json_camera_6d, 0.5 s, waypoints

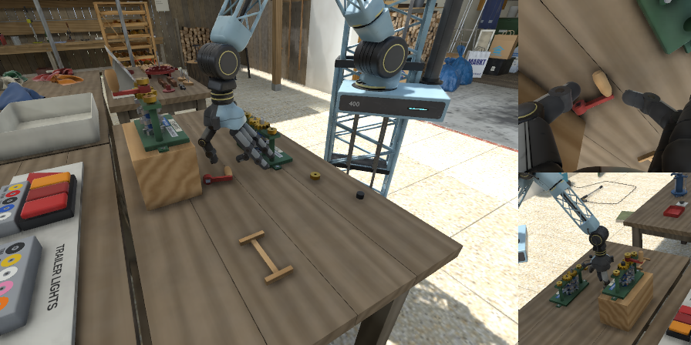R -93 -41 803, 3 85 52, 97 11 -23, 59, tips 0 -48 174, 30 125 157, 0 35 161, -30 121 160. Base. Camera 436, -2 -85 -52
{"arm": {"position": [-0.093, -0.041, 0.803], "rotation": [0.248, -0.511, 0.823, 0.968, 0.107, -0.225], "gripper": 0.059, "thumb": [0.000, -0.048, 0.174], "index": [0.030, 0.125, 0.157], "middle": [0.000, 0.035, 0.161], "ring": [-0.030, 0.121, 0.160]}, "base": [0.000, 0.000, 0.000]}

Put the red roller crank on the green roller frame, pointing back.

{"arm": {"position": [-0.098, -0.038, 0.805], "rotation": [0.248, -0.509, 0.824, 0.968, 0.111, -0.223], "gripper": 0.046, "thumb": [0.000, -0.037, 0.158], "index": [0.030, 0.124, 0.157], "middle": [0.000, 0.033, 0.160], "ring": [-0.030, 0.125, 0.156]}, "base": [0.000, 0.000, 0.000]}
